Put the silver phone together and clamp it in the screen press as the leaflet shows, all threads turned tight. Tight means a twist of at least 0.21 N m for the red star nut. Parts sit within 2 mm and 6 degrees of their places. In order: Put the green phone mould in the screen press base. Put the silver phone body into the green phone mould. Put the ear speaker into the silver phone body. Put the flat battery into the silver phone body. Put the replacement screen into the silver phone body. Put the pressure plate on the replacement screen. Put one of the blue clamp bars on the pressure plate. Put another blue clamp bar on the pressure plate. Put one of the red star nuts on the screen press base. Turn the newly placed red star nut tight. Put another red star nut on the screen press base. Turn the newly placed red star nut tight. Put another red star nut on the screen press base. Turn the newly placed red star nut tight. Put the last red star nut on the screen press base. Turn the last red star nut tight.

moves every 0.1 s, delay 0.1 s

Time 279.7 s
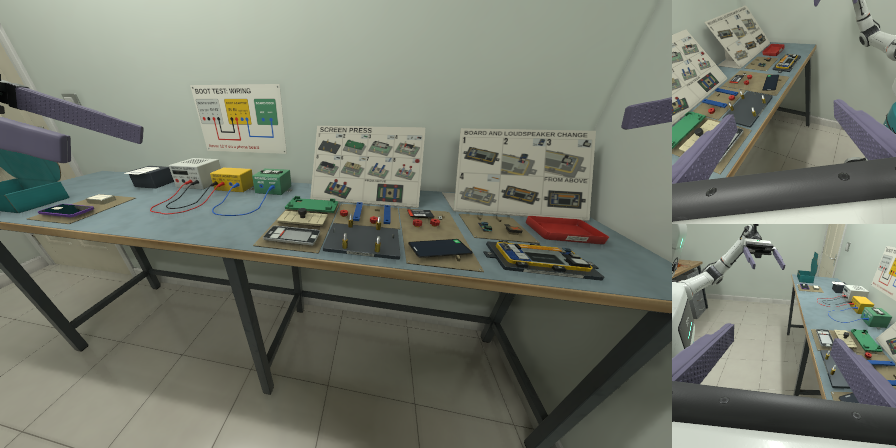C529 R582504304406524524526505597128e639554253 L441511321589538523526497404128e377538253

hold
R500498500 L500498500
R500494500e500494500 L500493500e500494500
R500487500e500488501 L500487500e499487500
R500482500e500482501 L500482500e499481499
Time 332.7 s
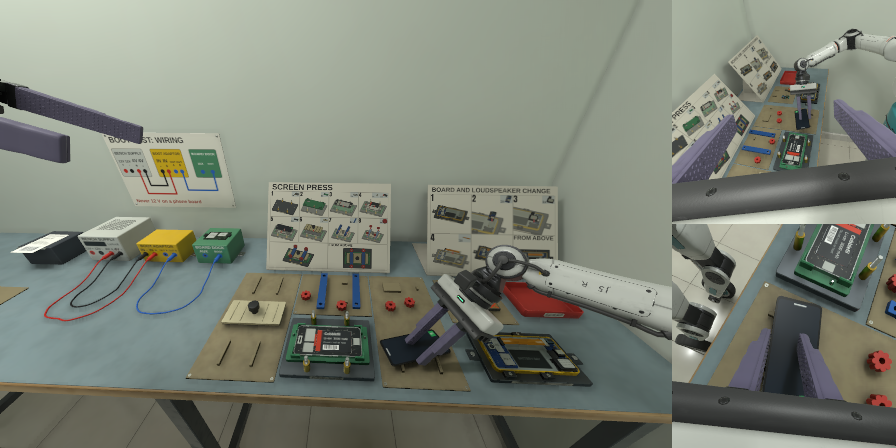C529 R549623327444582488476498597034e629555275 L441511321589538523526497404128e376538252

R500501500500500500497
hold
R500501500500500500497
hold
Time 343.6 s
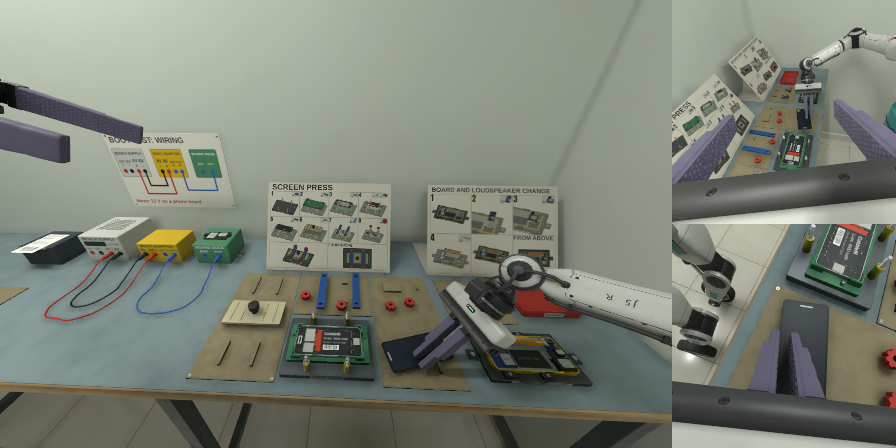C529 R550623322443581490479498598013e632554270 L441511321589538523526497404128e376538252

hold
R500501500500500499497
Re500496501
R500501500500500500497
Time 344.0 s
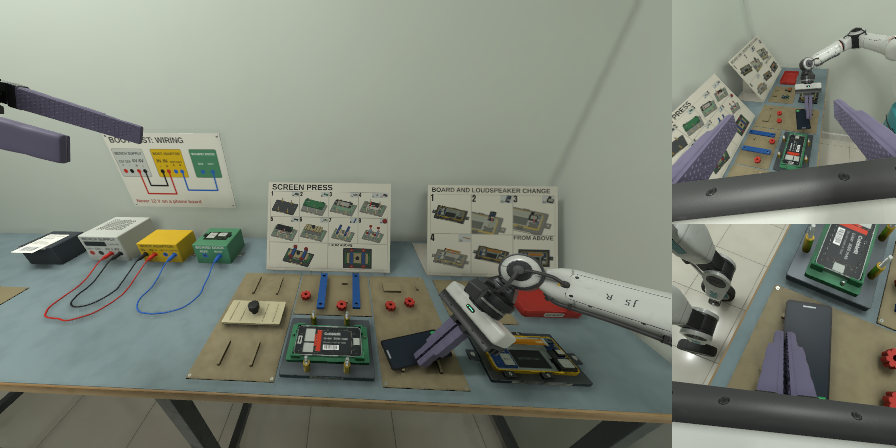C529 R550623322443582490479498598003e632554270 L441511321589538523526497404128e376538252

hold
hold
R500490500
R500480501
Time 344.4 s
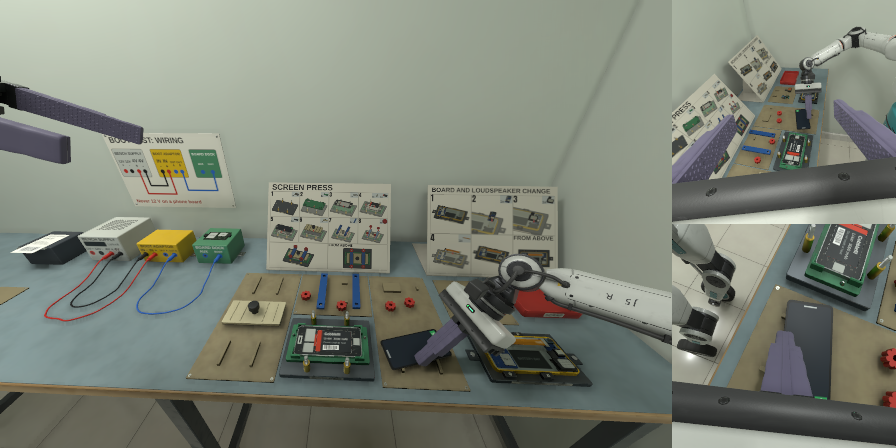C529 R550623322443582490479498598000e632554270 L441511321589538523526497404128e376538252

R501476505
R502481511499499501540
R503497518498499501540
R503511520498500501540
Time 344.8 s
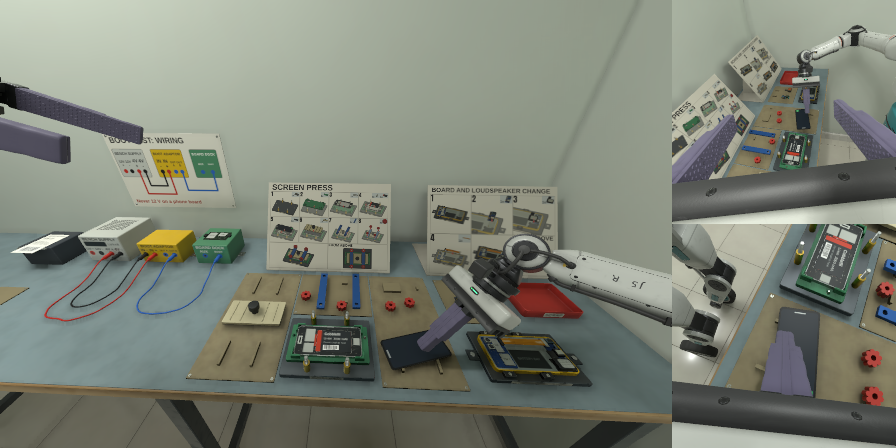C529 R551614326442581489479499598000e632552271 L441511321589538523526497404128e376538252

R502514514499500501540
R502510508500500501540
R501505503500500500540
R500501501500500500536
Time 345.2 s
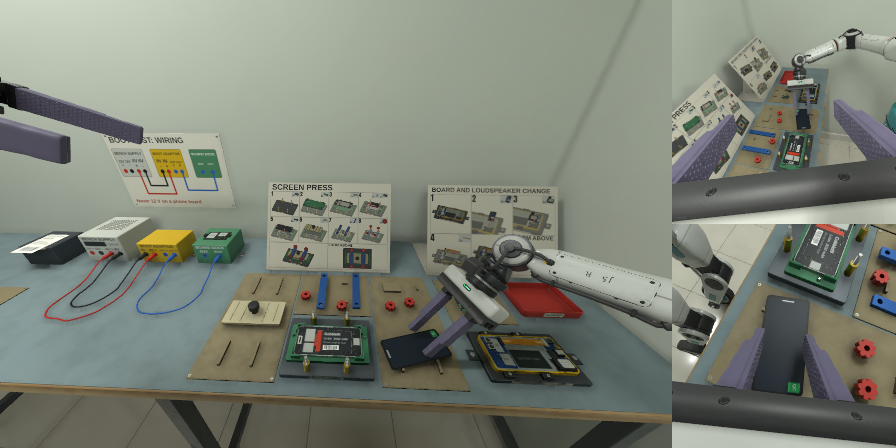C529 R552619331441580487479500598061e629554275 L441511321589538523526497404128e376538252

hold
R500500500
R499501500500500500497
R494506498
R489510497
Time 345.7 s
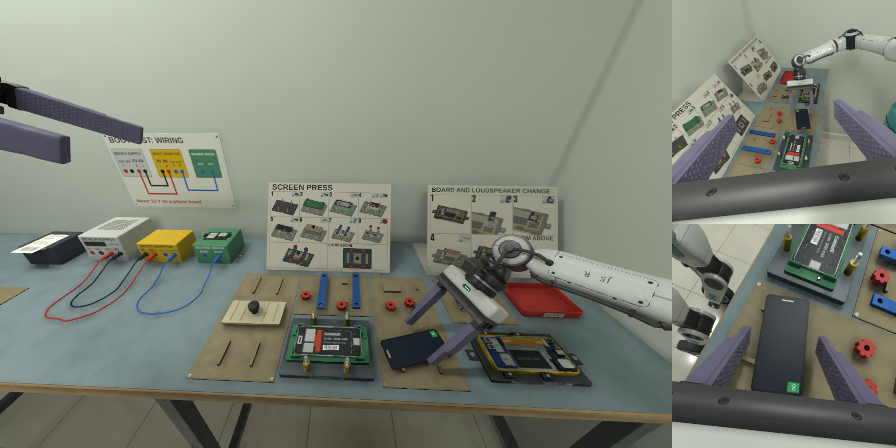C529 R552619331441580487478500598086e628555276 L441511321589538523526497404128e376538252

R491510498
R496507500501500500497
R499504500
R500502499500500500497
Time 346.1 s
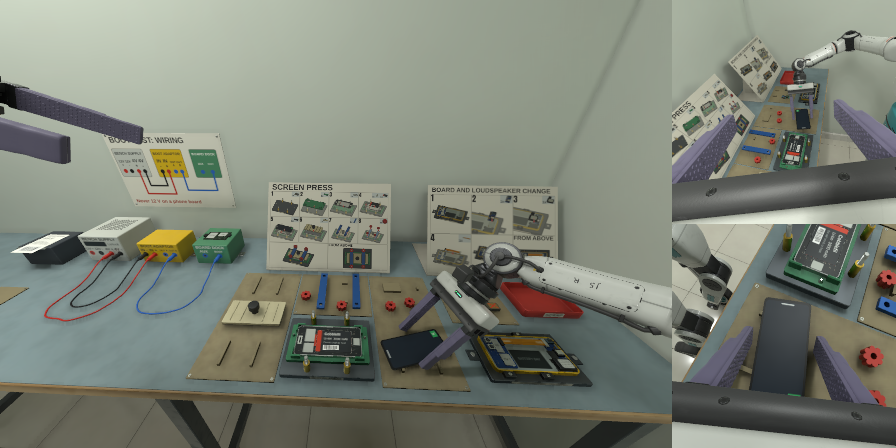C529 R548623331441580487478500598080e627556277 L441511321589538523526497404128e376538252

R500501500
R500501500500500500497
R500500500
R500500500500500500497
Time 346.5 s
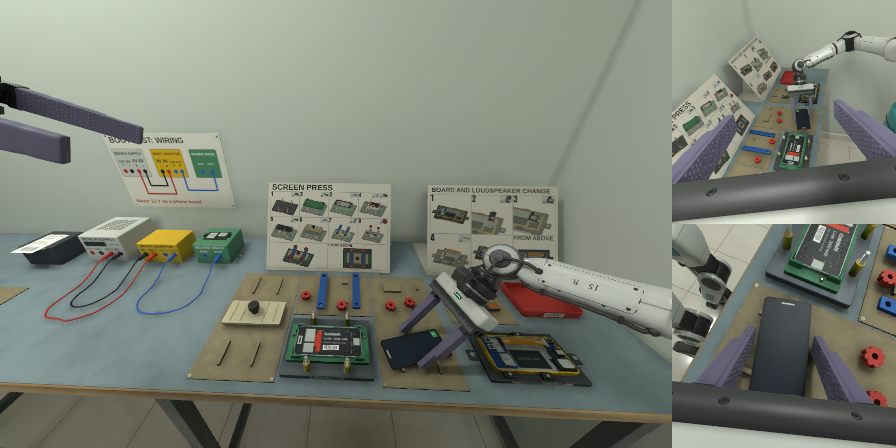C529 R548624330441580487478500598074e627556277 L441511321589538523526497404128e376538252

hold
R500500500500500500497
hold
R500500500500500500497
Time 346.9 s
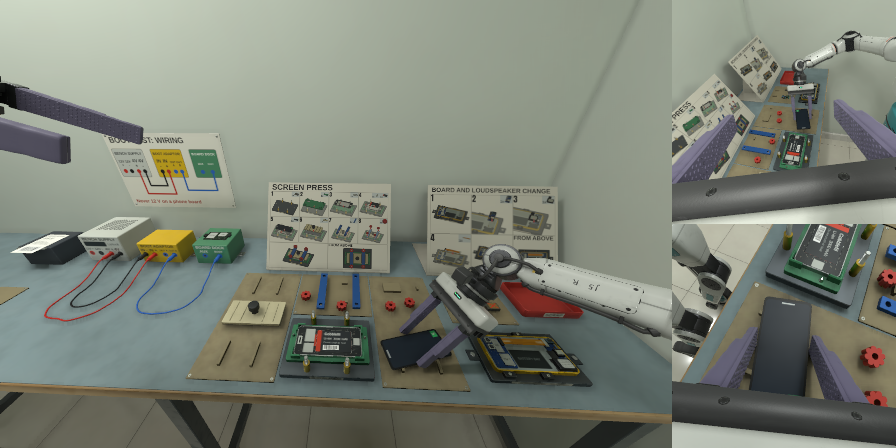C529 R548624330441580487478500598069e627556277 L441511321589538523526497404128e376538252

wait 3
R500487500
R498475500
R489472501500502500500
R477476501500504500500
